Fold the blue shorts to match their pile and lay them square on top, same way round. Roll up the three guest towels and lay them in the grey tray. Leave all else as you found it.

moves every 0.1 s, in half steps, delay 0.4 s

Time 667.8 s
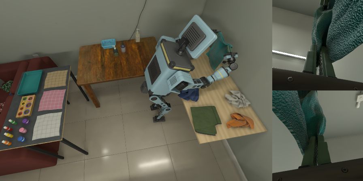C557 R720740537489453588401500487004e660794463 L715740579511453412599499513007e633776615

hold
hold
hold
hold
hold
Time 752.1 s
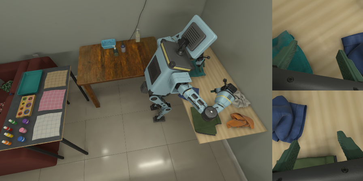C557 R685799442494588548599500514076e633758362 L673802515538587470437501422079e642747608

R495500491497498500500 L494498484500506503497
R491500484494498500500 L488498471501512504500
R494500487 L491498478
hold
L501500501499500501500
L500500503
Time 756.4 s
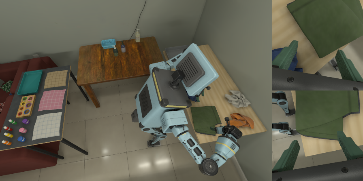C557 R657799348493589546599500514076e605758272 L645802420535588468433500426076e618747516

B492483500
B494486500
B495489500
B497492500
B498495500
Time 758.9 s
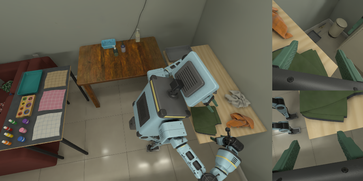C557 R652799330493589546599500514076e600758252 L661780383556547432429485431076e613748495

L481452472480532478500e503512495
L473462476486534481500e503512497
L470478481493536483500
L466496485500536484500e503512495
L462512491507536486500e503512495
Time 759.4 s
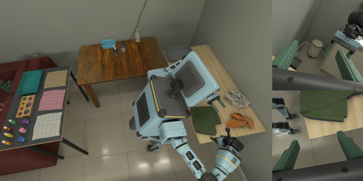C557 R652799330493589546599500514076e600758252 L661762373544513411412486454076e613750495

L462532496516538488500e505514493
L470548505523534490500e503514497
L477554513527528492500e503508495
L484566522532524493500e503508495
L492574531539520495500e503508495
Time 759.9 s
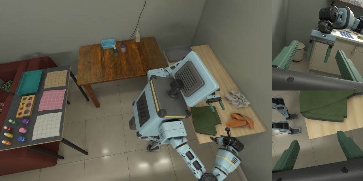C557 R652799330493589546599500514076e599758252 L652760369514508401401498486076e614752494

L502580538543514497500e503506495
L510578545543510497500e503504495
L517576549543506497500e503506495
L522572555546500497500e503506495
L526566557544496498500e503504495
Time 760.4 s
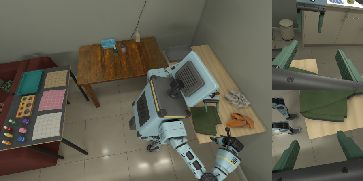C557 R652799330493589546599500514076e600758252 L648780376491541409401504512076e615756492

L528558558541494498500e503504495
L529552560538492498500e502504496
L529544557536490498500e502502496
L526536554531490499500e503502495
L523530547528490499500e501504499
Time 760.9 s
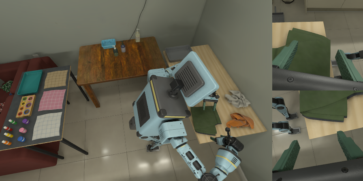C557 R652800330493589546599500514076e600758252 L653798389491571430401501514076e615757492

L520522541524490497500e501502499
L516516534519492497500e501502499
L513510526514494498500
L507508517508496501500
L504502507
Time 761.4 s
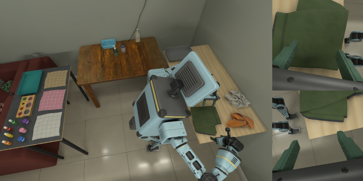C557 R652800330493589546599500515076e600758252 L660808404497589454400499504076e616759491

L501502501501500499500
L500500500
hold
hold
R499504517 L500500500500500500503
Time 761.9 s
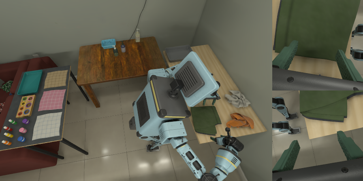C557 R652799330493589546599500514076e600758252 L663811409499593462400500500076e616759491

R498506531500502500503
R498508540497502500500 L500502500
R497510542497504500500
R497514545497504500500 L500504500
R497516545 L500504500500500500504
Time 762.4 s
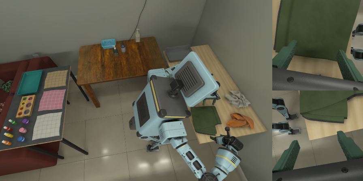C557 R652800332493589546599500514076e600758252 L663811409500593463400500501079e616758491

R497518545497504500500 L500506500
R497518545497504500503 L500506500
R497520545497504500500e530502525 L500508500
R497524545497504500500 L500510500499500501504
R499526544499504499500 L500512500
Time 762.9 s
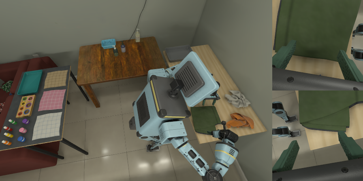C557 R651803344495590544599500511079e608760257 L663811409500593463400500501083e616759490

R497530542497504500503 L500514500
R499528538497504500500 L500512500
R499528533497504500500 L500514500
R499518520
L500502500500500500503
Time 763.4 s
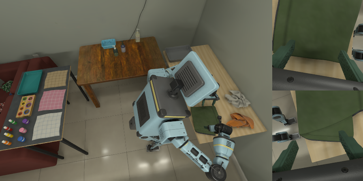C557 R650810357497591541600500507085e616762264 L663814409499593462400499501087e616760490

R500500500
hold
hold
hold
R501514510499504499500 L500508500501498499500
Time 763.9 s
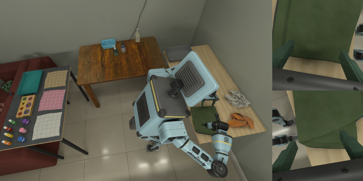C557 R650815363497592540600501505085e621765269 L663816409499593462400500501090e616761490

R501528523499506499503 L500516500501498499503
R500532527497504500500 L500520500
R501532523497504500500 L501520501500500500504
R500534518 L500522500
R499534514499502499500e509508513 L500526500500500500505
R501534513 L500532500
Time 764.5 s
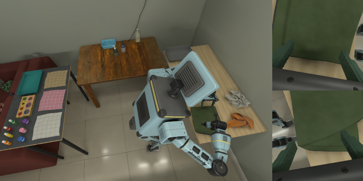C557 R650819366499592539600500503088e622766271 L663818409500593463400500500090e616762490

R502534511500502500500 L500538500
R501534510 L500540500
R498532507 L501540499
R498530504 L500538500
R501526504500502500500 L500534500
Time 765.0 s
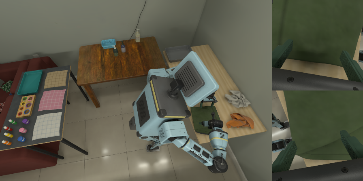C557 R650828370500593537600500501088e625770276 L663826409500593463400500500095e615765490

R501516501 L500520500
R500506500
hold
hold
L500502500
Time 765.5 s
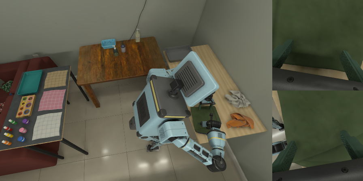C557 R650836372500593538600500499088e626774278 L663836409500593463400500500095e615771488

R500504500 L500504500
R500506500 L500506500
R500508500 L500508500
R500508500 L500508500
R500510500 L500510500
R500510500 L500510500
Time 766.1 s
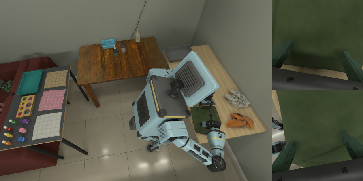C557 R650837372500593538600500499088e626775278 L663837409500593463400500500095e615772488

R500512500 L500510500
R500512500 L500510500
R500512500 L500512500
R500512500 L500512500
R500510500 L500510500
